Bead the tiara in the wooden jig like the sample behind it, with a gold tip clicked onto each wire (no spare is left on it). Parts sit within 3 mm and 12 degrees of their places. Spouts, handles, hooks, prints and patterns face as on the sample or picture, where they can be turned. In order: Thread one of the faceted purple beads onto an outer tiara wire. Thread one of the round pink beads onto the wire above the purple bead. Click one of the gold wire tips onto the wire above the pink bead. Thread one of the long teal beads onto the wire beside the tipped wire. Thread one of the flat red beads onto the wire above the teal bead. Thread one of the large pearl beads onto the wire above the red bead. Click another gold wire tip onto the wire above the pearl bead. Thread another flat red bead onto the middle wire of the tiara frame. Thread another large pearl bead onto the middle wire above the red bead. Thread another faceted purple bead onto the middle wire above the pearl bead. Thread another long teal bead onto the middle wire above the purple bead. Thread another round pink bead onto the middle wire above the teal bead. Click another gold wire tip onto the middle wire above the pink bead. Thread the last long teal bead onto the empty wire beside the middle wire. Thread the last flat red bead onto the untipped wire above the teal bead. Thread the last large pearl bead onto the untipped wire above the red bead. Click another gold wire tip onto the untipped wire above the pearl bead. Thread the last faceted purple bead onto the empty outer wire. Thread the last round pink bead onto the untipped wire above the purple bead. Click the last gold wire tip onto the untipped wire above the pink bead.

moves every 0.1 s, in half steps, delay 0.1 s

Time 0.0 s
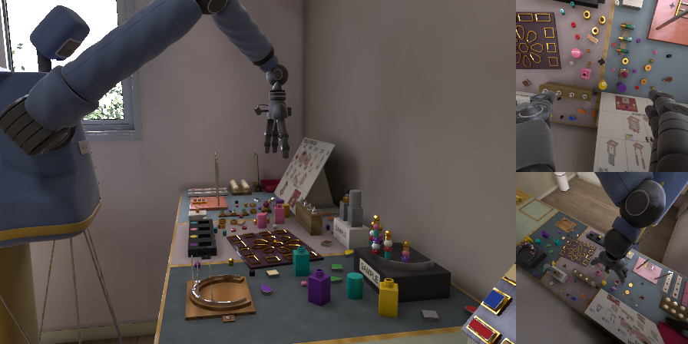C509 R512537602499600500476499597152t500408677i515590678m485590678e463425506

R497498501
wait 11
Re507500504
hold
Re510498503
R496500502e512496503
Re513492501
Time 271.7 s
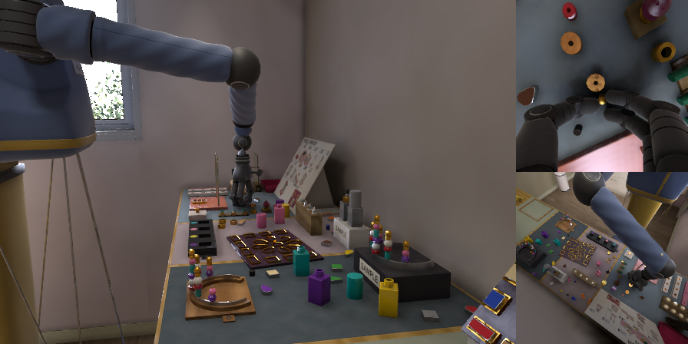C509 R479598646500600500457500410006t500485659i515514661m485512660e482469547

Rm500495500
Rt500503499i500497499m500500499
Rt500505498i500496499m500500498
Rt500506498i500495499m500499498
hold
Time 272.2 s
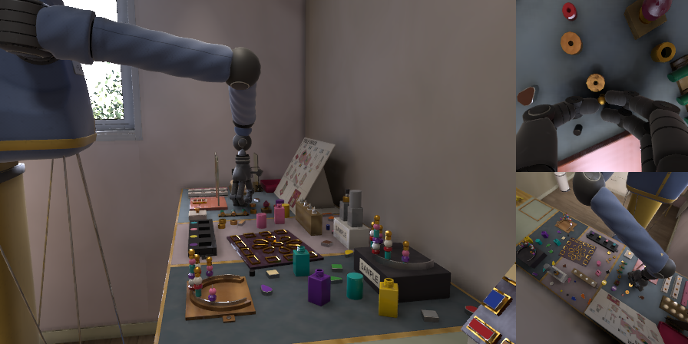C509 R479598646500600500457500410003t500485658i515514660m485509659e482469547

Ri500495498
Rt500504498
Ri500494498m500499500
hold
R499496502
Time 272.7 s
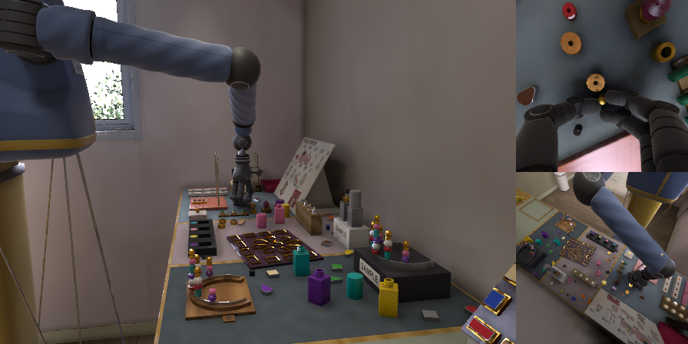C509 R479598646500600500457500410002t500486658i515513660m485507658e482469547

R499488502
R498476499
R497466493
R497462486
R496460460
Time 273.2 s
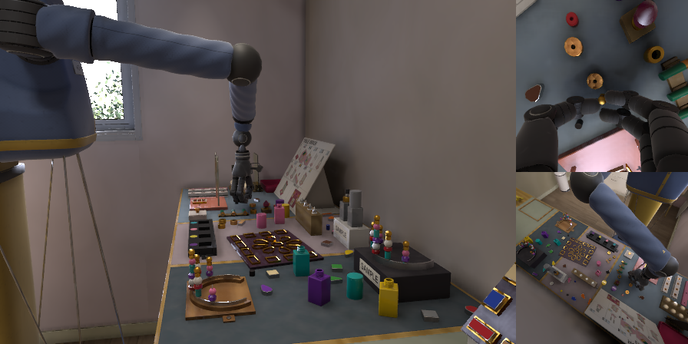C509 R479591645500600501457501410002t500486658i515513660m485507658e483465545

R493462433e519468437
R494468408e520472419
R493474398
R493480394
R492486393
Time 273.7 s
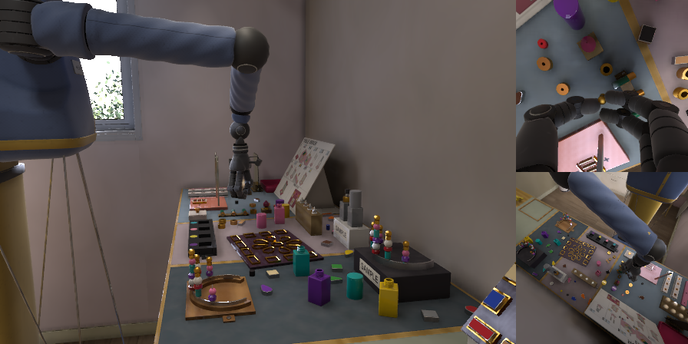C509 R478584621501600501457501410002t500486658i515513660m485507658e488458521

R492488393
R492488393
R493488394497500501500
R493488394e493484398
R492488393e489482398
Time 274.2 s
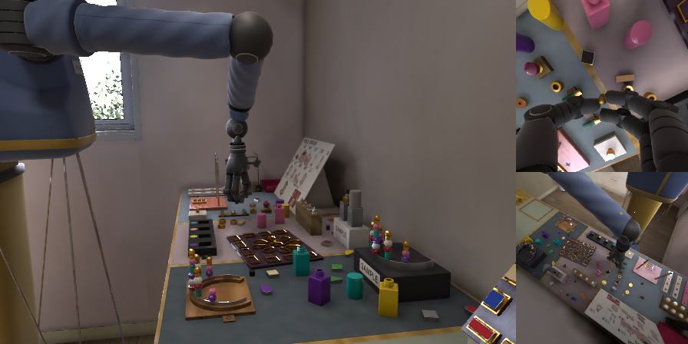C509 R477581591501600501457501410002t500486658i515513660m485507658e489455492

R492488393
R491488394
R492486395
R492488393
R492488393e463488394
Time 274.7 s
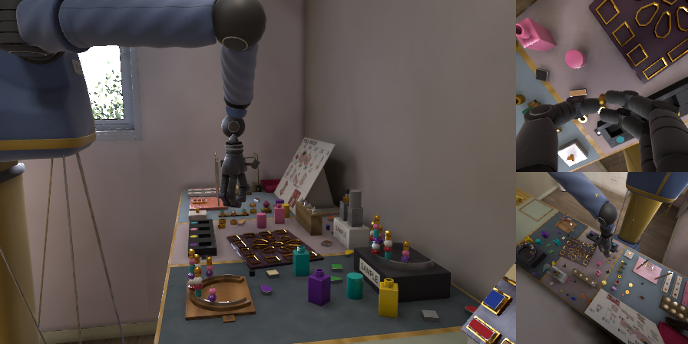C509 R475578562501600501457501410002t500486658i515513660m485507658e482452463

R492488393t500504499i500494497e458480394
R493486394
R493486394
R492488393
R492488393
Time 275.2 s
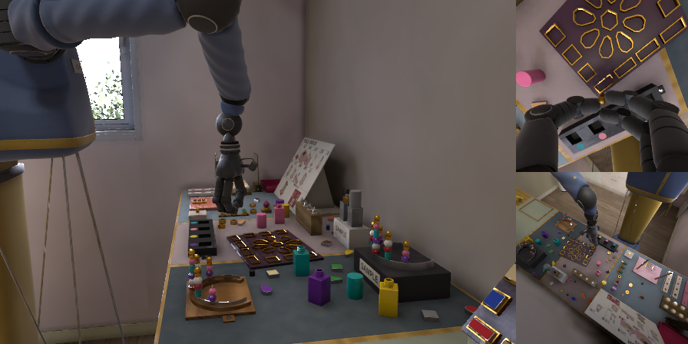C509 R474575532501600501457501410002t500486659i515513660m485507658e469448433

R492488393e429488400
R492486393
R491486394
R492486395
R493488394
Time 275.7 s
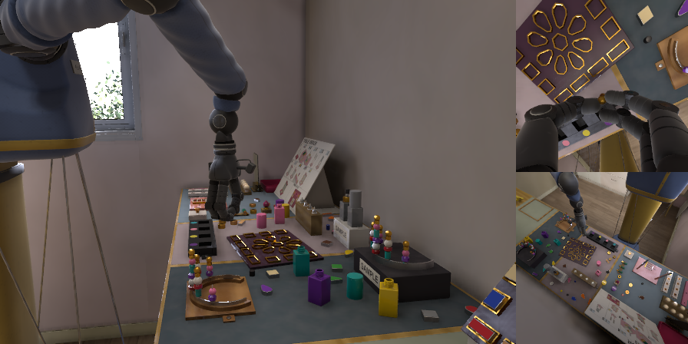C509 R473572503501600501457501410002t500486659i515513660m485507658e448446407

R492488393e409496423
R492488393
R493486394
R491486394
R491486394
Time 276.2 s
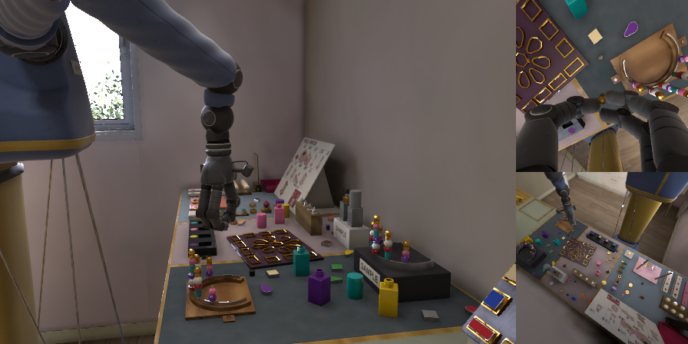C509 R472570473501600501457501410002t500486659i515513660m485507658e421447386

R492486395
R492488395497500501500
R491494397
R491502402
R492508407
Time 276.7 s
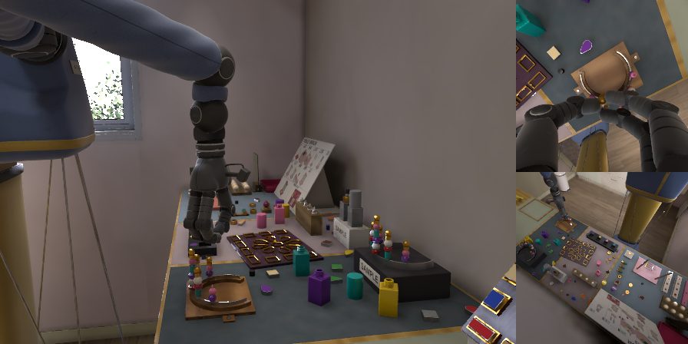C509 R470568445501600500457501410002t500486659i515513660m485507658e397449374

R494524420
R496536437
R496538463
R498530485
R497516498
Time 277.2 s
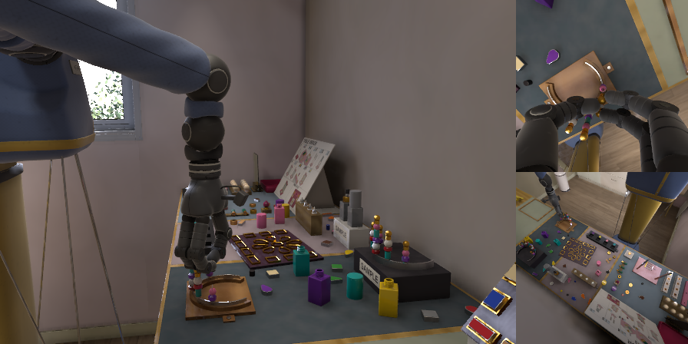C509 R470577430500600500457500410002t500486659i515513660m485507658e389451372

hold
hold
hold
hold
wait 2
R500496504
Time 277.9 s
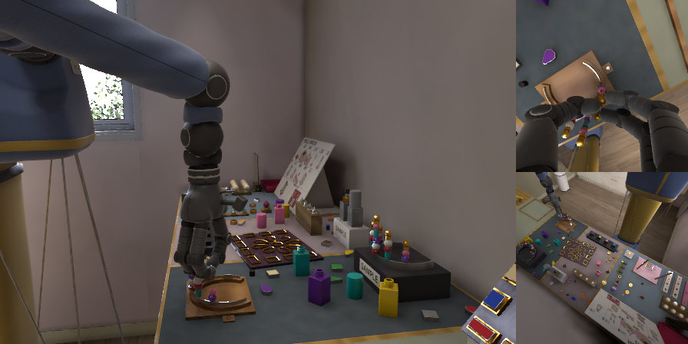C509 R470578430501600500457500410002t500486659i515513660m485507658e389451372

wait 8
R497496501
hold
hold
R496496502
hold
R497498501
